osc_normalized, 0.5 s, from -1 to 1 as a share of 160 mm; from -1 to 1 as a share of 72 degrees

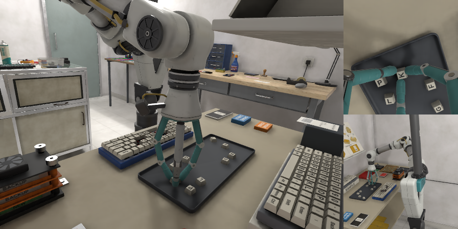R 574 -456 22, 0 0 -100, -61 79 0, 16, tips 0 -15 200, 12 7 199, -12 7 199. Base. Camera 802 -766 300, -60 73 -33, 76 65 7

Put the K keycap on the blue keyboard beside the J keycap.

[-0.253, 0.084, 0.231, 0.000, 0.000, 0.014, 0.86, 0.000, 0.000, 0.000, 0.000, 0.000, 0.000, 0.000, 0.000, 0.000, 0.000, 0.000, 0.000]
